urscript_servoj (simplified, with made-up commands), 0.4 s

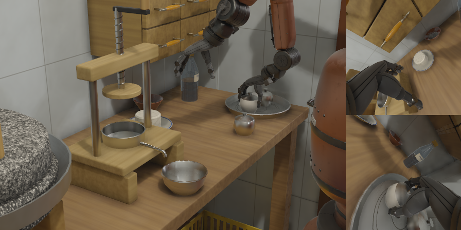R joints 17 67 -20 116 -2 -53 0, 424 -332 39, 10 -4 -99, 92 -38 10, 61, tips 12 4 105, 18 76 105, 4 79 105, -11 71 102. L joints -51 64 -41 104 -7 -4 38, 535 -11 225, 0 0 -100, -100 0 0, 81, tips 13 10 103, 18 -89 104, 3 -89 105, -11 -90 102. Torso joints 211. Camera 160 1350 647, 29 -89 -36, -95 -31 -1
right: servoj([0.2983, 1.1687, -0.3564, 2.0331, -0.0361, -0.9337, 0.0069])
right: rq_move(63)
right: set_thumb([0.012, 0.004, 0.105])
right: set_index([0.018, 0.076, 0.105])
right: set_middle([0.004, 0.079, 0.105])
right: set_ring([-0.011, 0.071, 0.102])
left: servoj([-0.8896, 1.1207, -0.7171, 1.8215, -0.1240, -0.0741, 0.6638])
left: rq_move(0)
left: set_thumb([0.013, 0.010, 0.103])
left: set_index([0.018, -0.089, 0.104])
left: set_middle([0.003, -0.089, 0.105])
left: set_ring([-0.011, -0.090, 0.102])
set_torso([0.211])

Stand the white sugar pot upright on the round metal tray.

right: servoj([0.2989, 1.1703, -0.3565, 2.0329, -0.0356, -0.9345, 0.0064])
right: rq_move(17)
right: set_thumb([0.013, -0.007, 0.104])
right: set_index([0.018, 0.086, 0.105])
right: set_middle([0.004, 0.088, 0.105])
right: set_ring([-0.011, 0.082, 0.102])
